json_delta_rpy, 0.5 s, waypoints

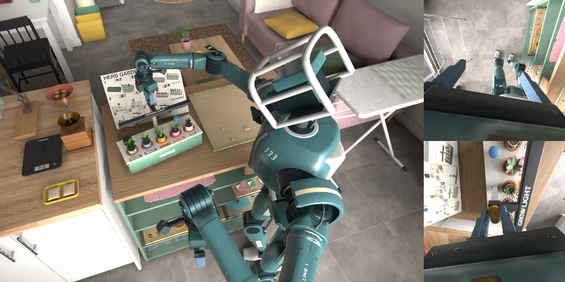R 542 -462 308, 2 -2 -100, -61 79 -3, 23. L 340 250 397, 0 0 -100, 0 -100 0, 110. Base. Camera 319 583 1174, -3 -66 -75, -100 7 -2

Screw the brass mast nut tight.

{"right": {"position": {"x": -0.2, "y": -0.1, "z": 0.0}, "rotation": {"roll": 0.5, "pitch": -0.2, "yaw": -14.0}, "grip": 0.33}, "left": {"position": {"x": 0.1, "y": -0.3, "z": -1.3}}, "base": {"forward": -0.4, "left": -0.1, "turn_left": 0.0}}
